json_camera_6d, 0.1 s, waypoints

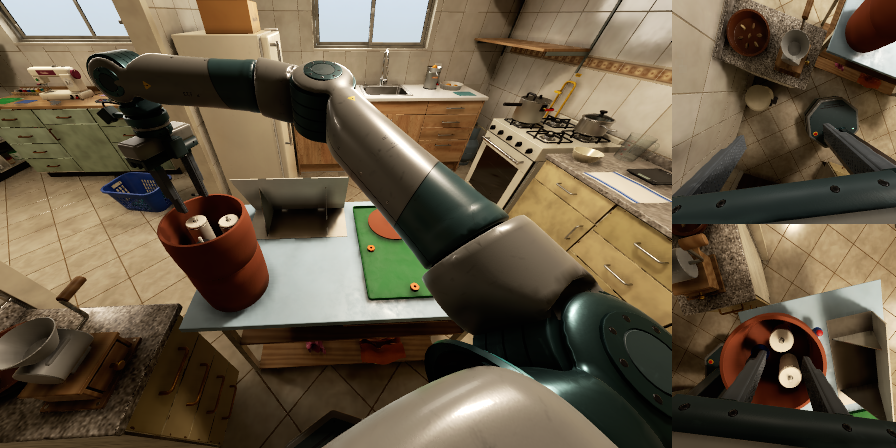R -358 -61 558, 0 73 69, 31 -65 69, 58. L -572 177 82, 0 73 68, 86 -35 38, 128. Base. Head -31 43. Camera 688, 0 -73 -68
{"right": {"position": [-0.358, -0.061, 0.558], "rotation": [-0.949, -0.219, 0.226, 0.314, -0.651, 0.691], "gripper": 0.058}, "left": {"position": [-0.572, 0.177, 0.082], "rotation": [-0.513, -0.588, 0.625, 0.858, -0.350, 0.375], "gripper": 0.128}, "base": [0.000, 0.000, 0.000], "head": [-0.537, 0.752]}

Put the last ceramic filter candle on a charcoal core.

{"right": {"position": [-0.228, -0.082, 0.566], "rotation": [-0.949, -0.217, 0.229, 0.315, -0.648, 0.693], "gripper": 0.058}, "left": {"position": [-0.572, 0.176, 0.083], "rotation": [-0.513, -0.588, 0.625, 0.858, -0.348, 0.377], "gripper": 0.128}, "base": [0.000, 0.000, 0.000], "head": [-0.533, 0.750]}
